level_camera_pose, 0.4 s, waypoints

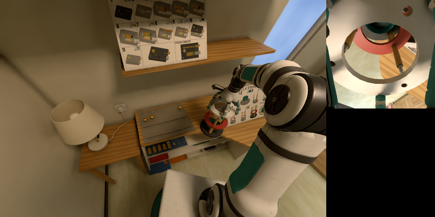R 379 560 501, 0 100 4, 100 0 3, 157, tips 0 -88 147, 84 -27 147, 51 69 147, -50 69 147, -83 -27 146. Camera 817, 0 75 66, 100 0 0
R595640375500600504600500503157t500500500i500500500m500500500r500500500l500500500

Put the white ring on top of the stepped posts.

R597640376500600500600500500142t500514503i477507506m486481504r515483505l524505505
